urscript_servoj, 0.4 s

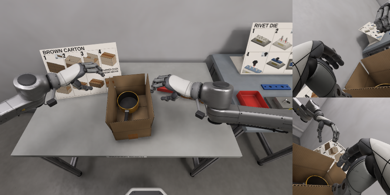R joints 39 62 -71 125 -9 -12 68, 520 -55 1037, 28 50 -82, 40 71 58, 39, tips 14 24 134, 25 80 136, 6 78 135, -11 79 132. L joints 18 67 -37 106 -44 17 104, 586 226 1049, 39 -47 -79, -50 62 -61, 68, tips 12 -9 134, 24 -92 135, 7 -93 135, -12 -94 132. Torso joints 819. Base. Head 0 52. Camera 129 0 1511, 62 0 -79, 0 -100 0
servoj([0.6846, 1.0831, -1.2339, 2.1788, -0.1557, -0.2125, 1.1896]) # right
rq_move(160) # right
set_thumb([0.014, 0.024, 0.134]) # right
set_index([0.025, 0.080, 0.136]) # right
set_middle([0.006, 0.078, 0.135]) # right
set_ring([-0.011, 0.079, 0.132]) # right
servoj([0.3127, 1.1685, -0.6420, 1.8441, -0.7676, 0.2967, 1.8180]) # left
rq_move(89) # left
set_thumb([0.012, -0.009, 0.134]) # left
set_index([0.024, -0.092, 0.135]) # left
set_middle([0.007, -0.093, 0.135]) # left
set_ring([-0.012, -0.094, 0.132]) # left
set_torso([0.819])
set_base([0.000, 0.000, 0.0000])
set_head([-0.0013, 0.9023])

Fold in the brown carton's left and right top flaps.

servoj([0.3748, 1.0615, -1.1001, 2.2787, -0.3546, -0.2073, 1.1577]) # right
rq_move(211) # right
set_thumb([0.015, 0.033, 0.134]) # right
set_index([0.025, 0.066, 0.136]) # right
set_middle([0.006, 0.066, 0.135]) # right
set_ring([-0.011, 0.067, 0.132]) # right
servoj([0.7872, 1.2687, -1.3063, 2.0094, -0.6725, -0.3465, 2.0091]) # left
rq_move(55) # left
set_thumb([0.011, -0.001, 0.134]) # left
set_index([0.024, -0.101, 0.135]) # left
set_middle([0.007, -0.102, 0.135]) # left
set_ring([-0.012, -0.102, 0.132]) # left
set_torso([0.816])
set_base([0.000, 0.000, 0.0002])
